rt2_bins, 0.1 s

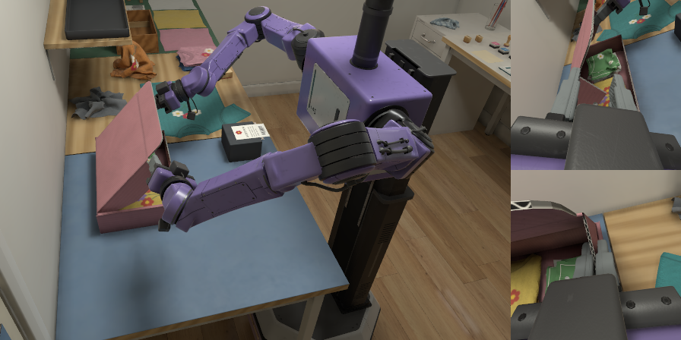R 571 -339 163, 91 -7 -42, -8 -100 0, 7. L 553 30 237, 7 -97 -24, -84 8 -53, 39. Base. Camera 631 825 896, -28 -71 -64, -95 31 7

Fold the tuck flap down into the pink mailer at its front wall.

0 128 128 128 128 128 128 238 129 126 130 119 121 124 147 128 128 128
